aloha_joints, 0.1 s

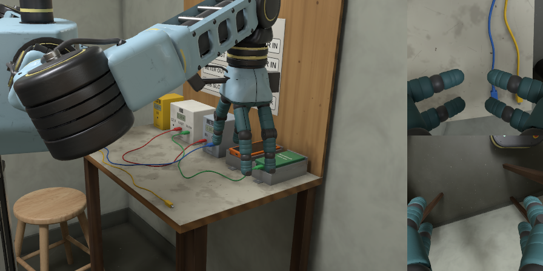R joints 154 85 -131 122 -74 106 128, 353 -352 283, 0 0 -100, 0 100 0, 112, tips 19 -66 131, 19 66 131, -19 66 131, -19 -66 131. L joints 72 123 -98 116 92 -64 -2, 221 533 63, 2 -6 -100, -99 -13 -1, 22, tips 19 19 109, 19 -19 109, -19 -19 109, -19 19 109. Torso joints 670. Base. Camera 102 -947 520, 29 90 -32, 96 -29 2
[1.260, 2.152, -1.716, 2.027, 1.612, -1.123, -0.030, 0.20, 0.019, 0.019, 0.109, 0.019, -0.019, 0.109, -0.019, -0.019, 0.109, -0.019, 0.019, 0.109, 2.684, 1.485, -2.289, 2.132, -1.285, 1.858, 2.227, 1.00, 0.019, -0.066, 0.131, 0.019, 0.066, 0.131, -0.019, 0.066, 0.131, -0.019, -0.066, 0.131, 0.670, 0.000, 0.000, 0.000]

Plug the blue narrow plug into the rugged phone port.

[1.268, 2.190, -1.825, 1.927, 1.630, -1.041, -0.031, 0.19, 0.019, 0.019, 0.109, 0.019, -0.019, 0.109, -0.019, -0.019, 0.109, -0.019, 0.019, 0.109, 2.682, 1.486, -2.290, 2.133, -1.288, 1.856, 2.227, 1.00, 0.019, -0.066, 0.131, 0.019, 0.066, 0.131, -0.019, 0.066, 0.131, -0.019, -0.066, 0.131, 0.671, 0.000, 0.000, 0.000]
